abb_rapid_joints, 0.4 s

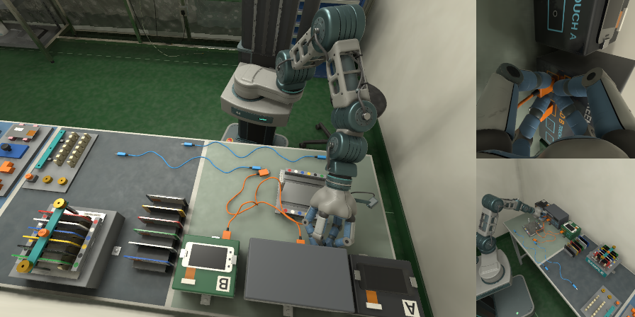R joints -83 51 29 103 18 0 55, 621 385 61, 76 11 -64, 59 -55 60, 10, tips 0 -21 154, 8 0 150, 0 8 150, -25 0 157. Torso joints 518. Base. Camera 821 217 689, -51 -18 -84, -34 94 0
MoveAbsJ [-83.4,51.0,29.2,102.8,18.3,0.5,54.5], vmax, fine, tool0;
g_MoveTo 9.9;
Set_thumb [0.0,-21.2,154.4];
Set_index [8.4,0.0,149.5];
Set_middle [0.0,7.7,149.5];
Set_ring [-24.9,0.0,156.7];
Set_torso [518.5];
Set_base [0.0,0.0,0.0];

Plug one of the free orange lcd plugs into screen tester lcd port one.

MoveAbsJ [-83.3,50.9,29.3,102.7,18.3,0.5,54.5], vmax, fine, tool0;
g_MoveTo 0.4;
Set_thumb [0.0,-8.1,146.8];
Set_index [-4.6,0.0,139.0];
Set_middle [0.0,-5.3,139.0];
Set_ring [-2.9,0.0,143.2];
